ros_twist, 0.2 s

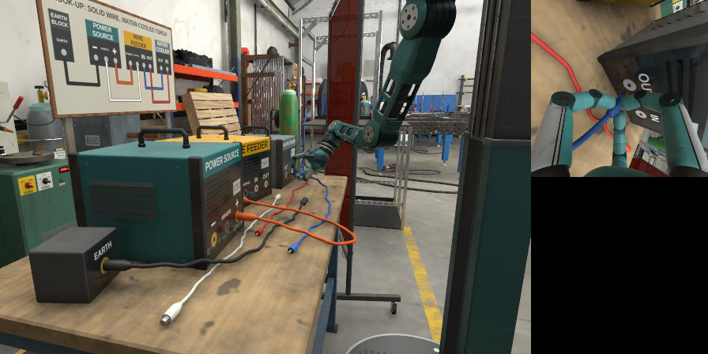R 475 -336 56, 77 -19 -61, 23 -81 54, 12, tips 0 -15 136, 10 6 136, -14 8 136. Base. Camera 233 1003 344, 26 -94 -22, -96 -27 -1

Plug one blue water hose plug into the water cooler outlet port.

twist: {linear: {x: 0.016, y: 0.000, z: -0.036}, angular: {x: 0.00, y: 0.00, z: 0.00}}
gripper: {position: 0.000}
thumb: {thumb_x: 0.000, thumb_y: 0.000, thumb_z: 0.000}
index: {index_x: 0.000, index_y: 0.000, index_z: 0.000}
middle: {middle_x: -0.005, middle_y: 0.000, middle_z: 0.000}
cmd_vel: {linear: {x: 0.000, y: 0.000}, angular: {z: 0.00}}
